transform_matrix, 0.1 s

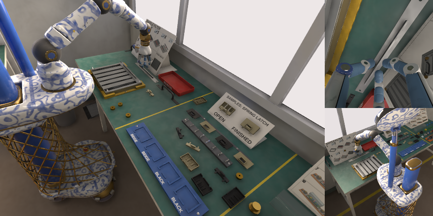R 616 139 53, -1 1 -100, 100 2 -1, 18, tips 0 -17 146, 14 8 146, -15 8 147. Base. Camera 88 -918 677, 42 63 -66, 86 -51 6
matrix: -0.025 1.000 -0.007 0.616 1.000 0.025 0.008 0.139 0.008 -0.007 -1.000 0.053; gripper: 0.018; thumb: 0.000 -0.017 0.146; index: 0.014 0.008 0.146; middle: -0.015 0.008 0.147
base: 0.000 0.000 0.000

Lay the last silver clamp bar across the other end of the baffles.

matrix: -0.022 1.000 0.010 0.626 1.000 0.022 0.003 0.139 0.003 0.011 -1.000 0.040; gripper: 0.019; thumb: 0.000 -0.018 0.146; index: 0.015 0.008 0.146; middle: -0.014 0.009 0.146
